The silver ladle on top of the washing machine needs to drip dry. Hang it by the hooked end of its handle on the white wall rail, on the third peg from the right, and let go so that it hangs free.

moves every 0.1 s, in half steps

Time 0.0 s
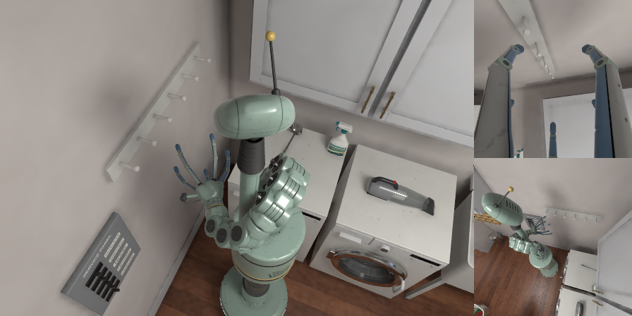C556 R470765430473507596587458527182t500400692i595469692m559581692r441581692l405469692e526722360

hold
R500502500
R500508500e500508500
R500518500e501518502
R500526500e501526502
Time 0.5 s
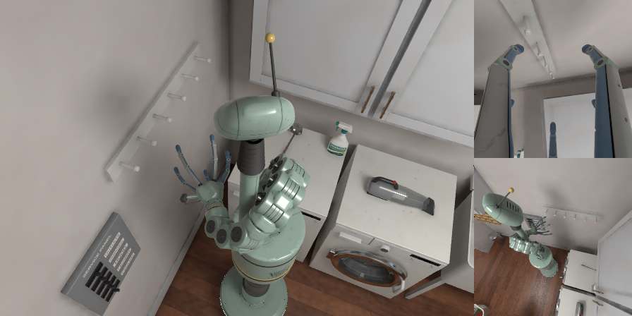C556 R470766430473507596587458527182t500400692i595469692m559581692r441581692l405469692e526724360

R500532500e501534502
R500540500e500540500
R500548500e498546497
R500552500e496548493
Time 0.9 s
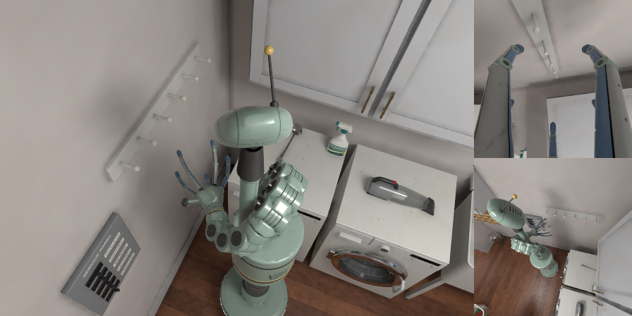C556 R470776430473507596587458527182t500400692i595469692m559581692r441581692l405469692e526733359

R500550500e497546495
R500544500e500542500
R500542500e501540502
R499542498e500540500
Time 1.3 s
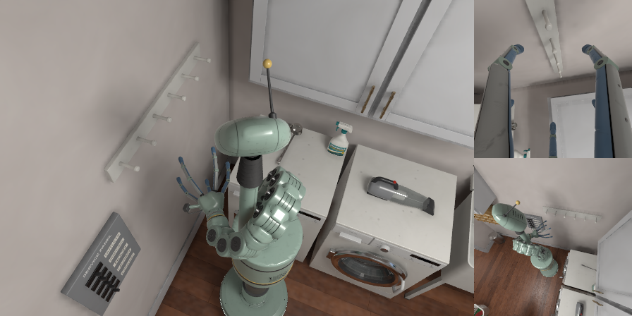C556 R470786430473507596587458527182t500400692i595469692m559581692r441581692l405469692e526742358

R499540498e501540502
R500540500e501542502
R501544502e500542500
R500540500e499540503
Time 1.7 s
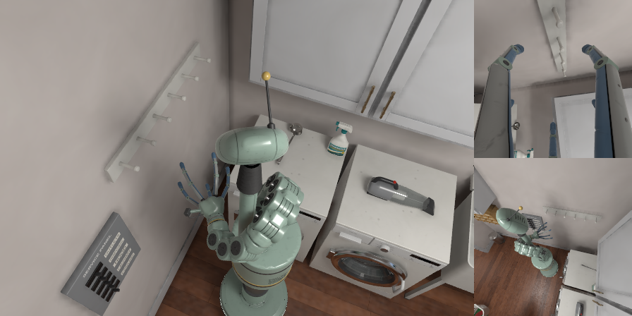C556 R470795430473507596587458527182t500400692i595469692m559581692r441581692l405469692e526751358

R499540498e501540502
R500540500e501540502
R500544500e499542498
R500542500e500542500
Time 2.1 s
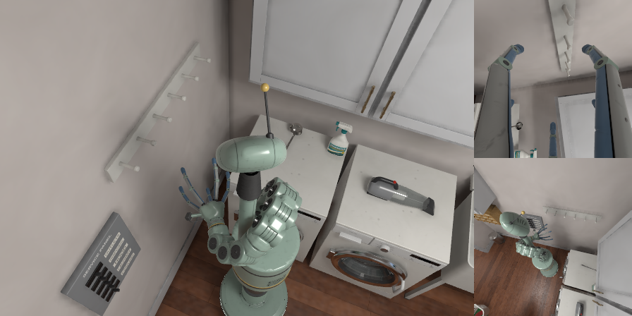C556 R470803430473507596587458527182t500400692i595469692m559581692r441581692l405469692e526760358

R500540500e501540502
R500542500e501540502
R500540500e501540502
R500540500e500542500
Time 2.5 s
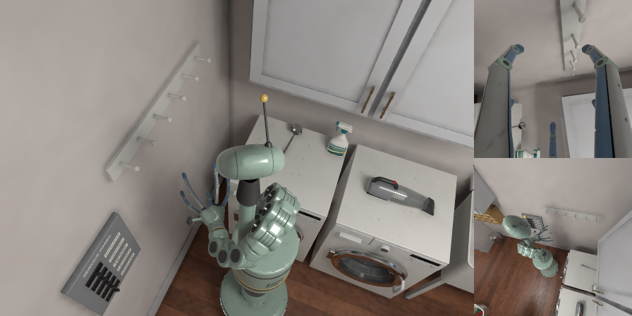C556 R470812430473507596587458527182t500400692i595469692m559581692r441581692l405469692e526769359

R500542500e500542500
R500544500e500542500
R500542500e501540502
R500542500e500540500
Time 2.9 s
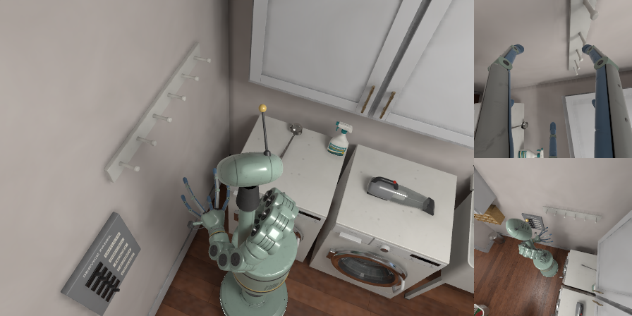C556 R470821430473507596587458527182t500400692i595469692m559581692r441581692l405469692e526778359

R500538500e501540502
R500540500e501540502
R500540500e501540502
R500542500e500542500
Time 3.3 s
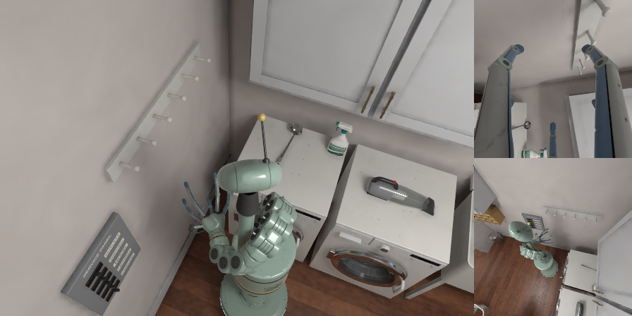C556 R470829430473507596587458527182t500400692i595469692m559581692r441581692l405469692e526786359

R500538500e501540502
R500532500e502536506
R500524500e503528508
R500516500e502518503
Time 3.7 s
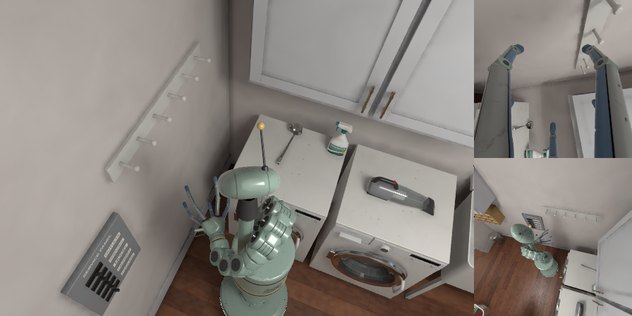C556 R470837430473507596587458527182t500400692i595469692m559581692r441581692l405469692e526794360

hold
hold
hold
hold
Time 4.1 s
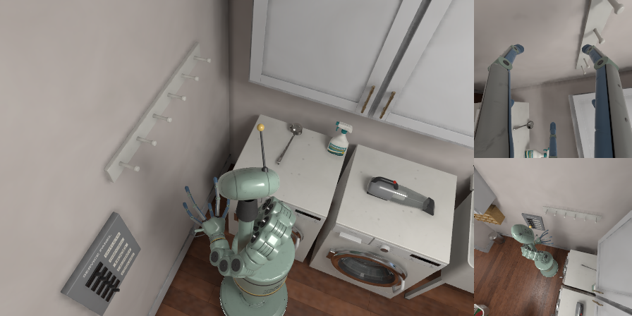C556 R470837430473507596587458527182t500400692i595469692m559581692r441581692l405469692e526795360

R494488487506498501500t500503500i498501500m499498500r501498500l502501500
R485474474514496503500t500508500i492503500m495493500r505493500l508503500
R477460460522494505500t500512500i489504500m493491500r507491500l511504500
R472448454529494508500t500510500i490503500m494491500r506491500l510503500
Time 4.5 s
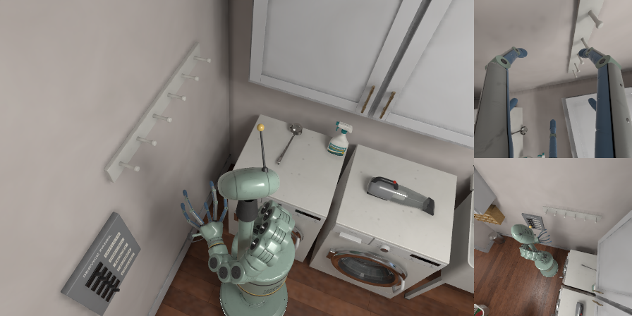C556 R466830424470495595587457525166t500411692i585472692m552572692r448572692l415472692e526797355

R471436448533492510500t500507500i490503500m494491500r506491500l510503500e511546440
R467428442535490510500t500505500i490503500m494491500r506491500l510503500e524556441
R467424442537488509500t500505500i490503500m494491500r506491500l510503500e522552453
R467422442537486509500t500507500i490503500m494491500r506491500l510503500e521552463
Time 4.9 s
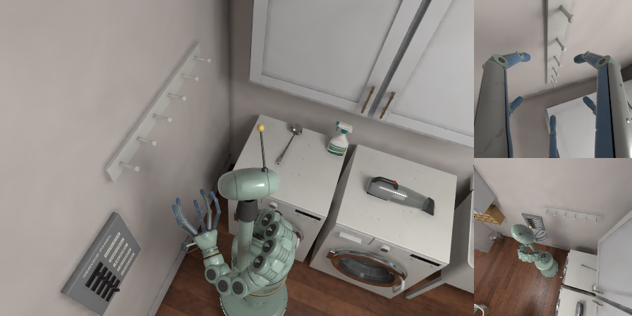C556 R459813411465470589588458520142t500419692i572477692m544561692r456561692l428477692e528806344

R471418445537486509500t500508500i490503500m494491500r506491500l510503500e525558469
R476414444537488509500t500508500i489503500m494491500r506491500l511503500e520550480
R476412444534488509500t500508500i489503500m493491500r507491500l511503500e512536490
R477414446534488509500t500509500i489504500m493491500r507491500l511504500e505522497
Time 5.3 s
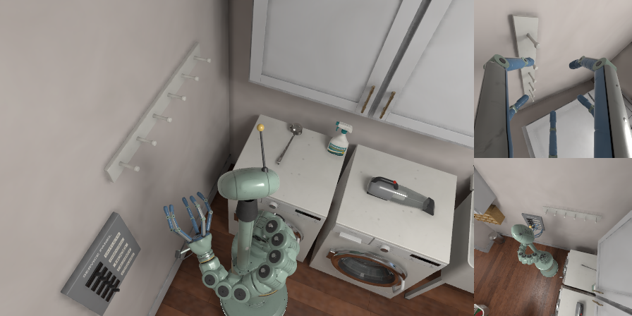C556 R453793399461447575590459517116t500430692i558481692m536549692r464549692l442481692e532815339

R481414445536488508500t500509500i489504500m493491500r507491500l511504500e504516502
R483414444537490505500t500509500i489504500m493491500r507491500l511504500e501502509
R486414442537490505500t500510500i489504500m493490500r507490500l511504500e502494513
R487416439535490503500t500510500i488504500m493490500r507490500l512504500e503492515
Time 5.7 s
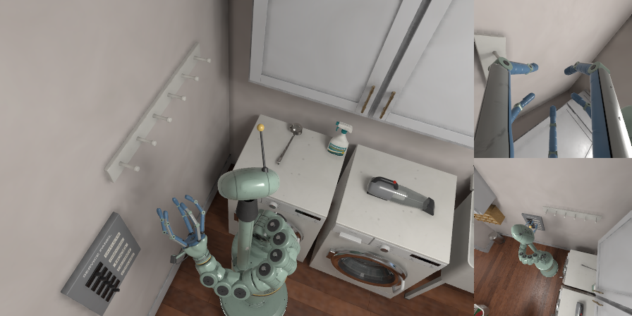C556 R450773385459429557590459513087t500443692i544486692m527537692r473537692l456486692e532815341

R490416437537490502500t500510500i488504500m493490500r507490500l512504500e507486522
R494418435538492499500t500512500i488504500m493490500r507490500l512504500e509482525
R496422431537494498500t500512500i495502500m497495500r503495500l505502500e512480526
R497424426538494497500t500512500i494502500m497495500r503495500l506502500e514478529
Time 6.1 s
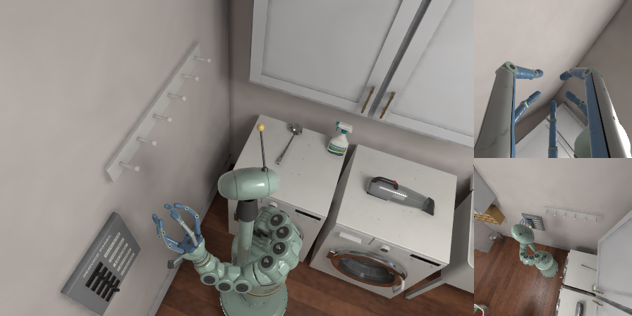C556 R448755369456417535589455506061t500458692i532490692m520527692r480527692l468490692e533811345

R501428421537492495500t500513500m498497500r502497500e519472533
R508432421537494495500t500505499i492503498m495493498r505493498l508503498e525476531
R515438416537494495500t500518495i473509491m483477491r517477491l527509491e531476533
R518440414538496492500t500502500i499500500m499499500r501499500l501500500e531470537
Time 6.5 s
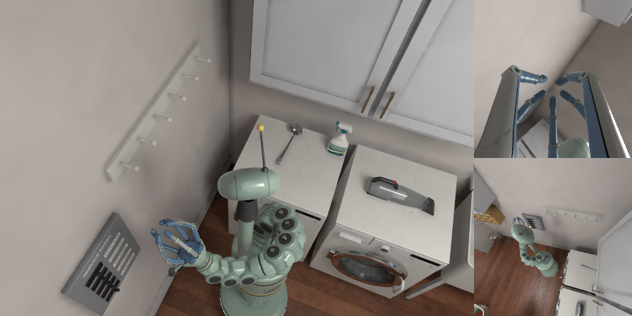C556 R450741350452413511588452497023t500475689i513496687m508512687r492511687l487496687e537806351

R526440416539498494500t500512497i490503497m494492497r506492497l510503497e536470541
R533444414539498494500t500494502i515495504m509513504r491513504l485495504e537468543
R540446419540498495500e543474541
R549446425540500495500e544472543
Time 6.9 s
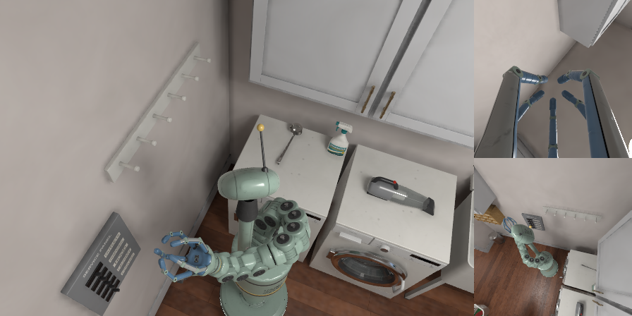C556 R456729331449415487586451483044t500471691i526491691m516522691r484522691l474492691e544799358

R557446430541504497500i504499501l496499501e549476542
R564446437539504498500e550472548
R570448450539506498500e552472547
R578444461539508498500e560478545
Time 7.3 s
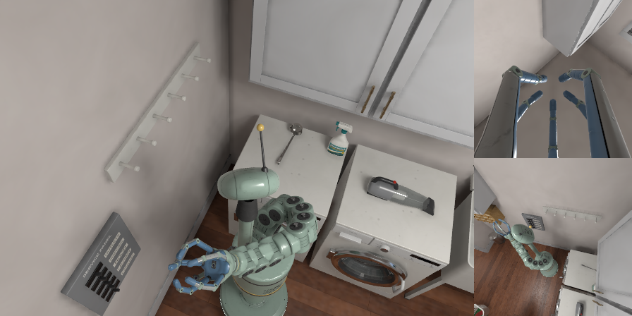C556 R470718316447422467584457466047t500470691i528491691m517524691r483524691l472491691e554794366

R585444476538512497500e565480541
R593442489536516496500e571480540
R600442511530518495500e576484532
R603448523526520493500
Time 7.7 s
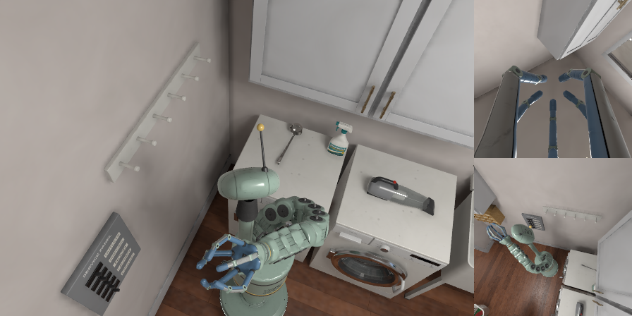C556 R488708314439433457577465446047t500470691i528491691m517524691r483524691l472491691e569792371

R608456535521522491500
R612466540518524491500
R611482538513526491500
R609496536509528492500
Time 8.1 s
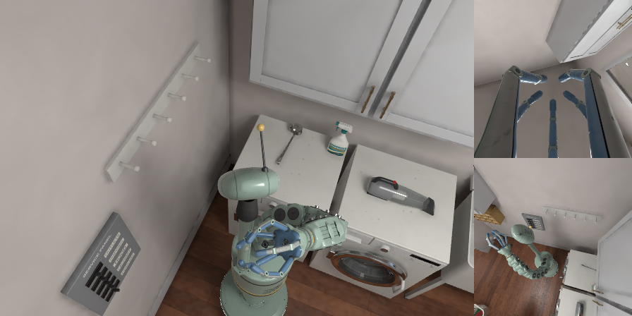C556 R511703323428442463563467429047t500470691i528491691m517524691r483524691l472491691e586793371

R607508536506532491500
R603518538503534491500
R598526541497536492500
R585534547495536492500
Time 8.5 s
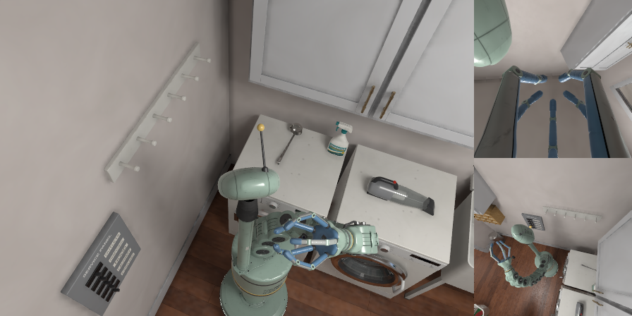C556 R532708333418446483541465416047t500470691i528491691m517524691r483524691l472491691e600799365

R576536551493536493500
R569536562491538494500
R559536572487538492500
R548536578485536491500
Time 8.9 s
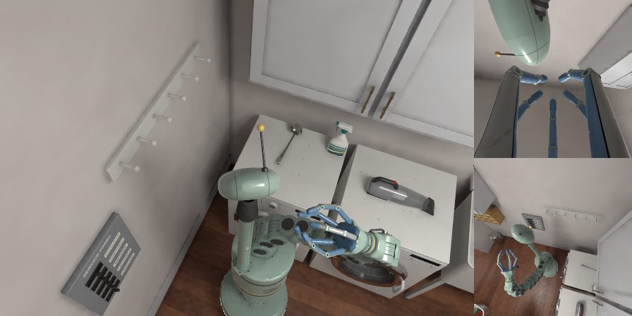C556 R546716348414449509516457411047t500470691i528491691m517524691r483524691l472491691e608804359

R536536589479532490500
R529536593479532490500
R519536592478530488500
R510536596474528486500
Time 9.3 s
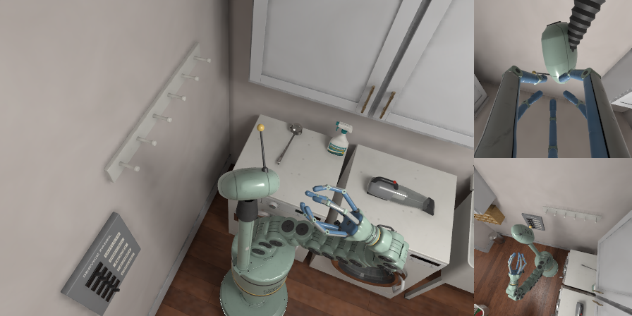C556 R552724366416456531497446416047t500470691i528491691m517524691r483524691l472491691e610806357

R498540597471528485500
R490540595473528484500
R482544593472526482500
R475544590472524482500
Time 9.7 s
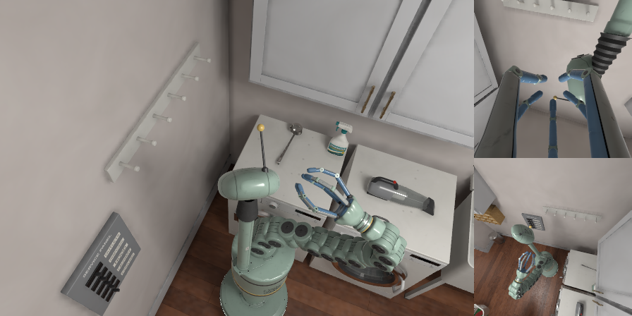C556 R552734388420473553477432431047t500470691i528491691m517524691r483524691l472491691e608805356

R466546584472524482500
R463548579472526482500
R458552578474526481500
R455554577474526481500
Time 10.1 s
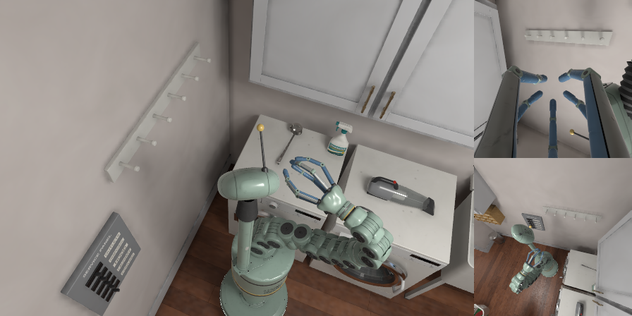C556 R545747408430497571456424453047t500470691i528491691m517524691r483524691l472491691e603801354

R455558574474526481500
R453560574475528483500
R454564573476528482500
R457566573477528484500
